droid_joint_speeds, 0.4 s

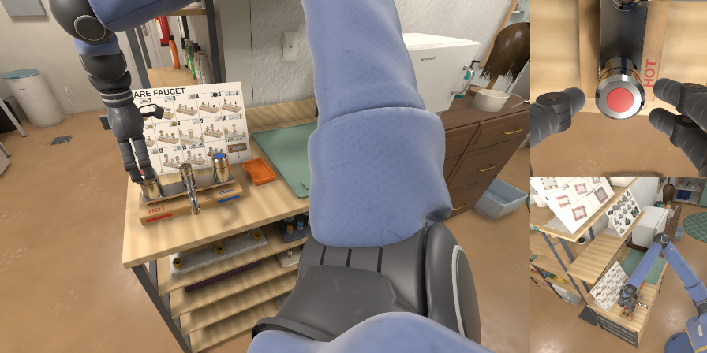R joints -34 138 38 118 -64 30 8, 661 -325 154, 0 1 -100, -84 55 0, 61, tips 0 -42 176, 15 41 178, -15 41 178. Torso joints 551. Base. Head -56 37. Camera 103 -78 520, 44 -66 -61, -83 -56 0

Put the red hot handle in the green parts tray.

[-0.03, 0.00, -0.01, 0.02, 0.03, -0.05, 0.02, 0.60, 0.000, 0.000, 0.000, 0.000, 0.000, 0.000, 0.000, 0.000, 0.000, 0.000, 0.000, 0.000, 0.000, 0.00, 0.00]
